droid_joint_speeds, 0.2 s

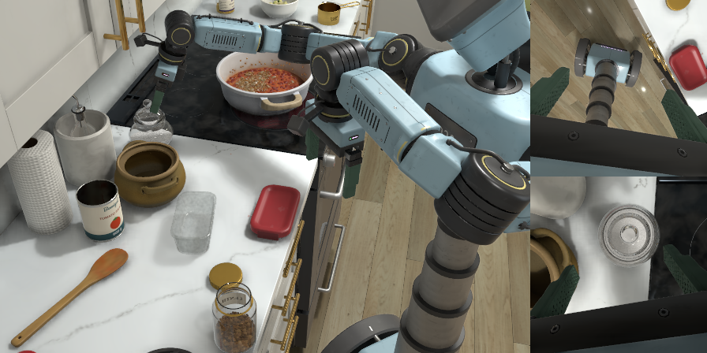R joints 41 71 -22 68 62 -84 13, 455 -678 163, 30 -19 -94, -48 -88 2, 100. L joints 111 12 -81 96 -67 100 -92, 356 -14 344, 0 0 -100, 0 -100 0, 110. Torso joints 382. Camera 849 681 1007, -36 -69 -63, -89 46 0

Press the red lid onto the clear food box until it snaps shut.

[-0.74, 0.41, 0.14, 0.95, 0.50, 0.05, 0.09, 0.00, 0.00, 0.01, 0.00, 0.02, 0.00, 0.00, 0.01, 0.00, 0.000]
